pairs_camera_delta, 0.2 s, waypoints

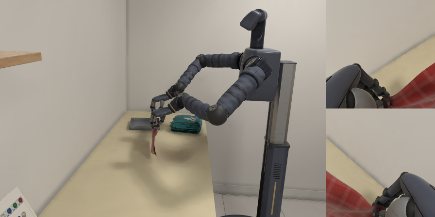R -53 26 2014, -28 93 23, -96 -26 -11, 0, tips 14 38 124, 21 50 126, 5 48 125, -13 47 122, -28 49 109. L -45 103 1712, -27 93 23, 96 26 11, 0, tips 18 -40 124, 23 -53 126, 3 -46 124, -13 -47 122, -28 -49 109. Base. Camera 726, 3 -97 -24

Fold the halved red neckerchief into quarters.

R: position x=-3 y=+0 z=+0 rotation rx=+0.0 ry=+0.0 rz=+0.1 thumb thumb_x=+5 thumb_y=+30 thumb_z=-13 index index_x=-2 index_y=-19 index_z=-9 middle middle_x=-1 middle_y=-8 middle_z=-4 ring ring_x=+0 ring_y=+1 ring_z=+0 | L: position x=-3 y=+0 z=-1 rotation rx=+0.0 ry=+0.0 rz=+0.1 thumb thumb_x=+1 thumb_y=-28 thumb_z=-13 index index_x=-4 index_y=+21 index_z=-9 middle middle_x=+2 middle_y=+6 middle_z=-4 ring ring_x=+0 ring_y=-1 ring_z=+0 little little_x=+0 little_y=-1 little_z=+0 | base forward=+0 left=+0 turn_left=+0.0
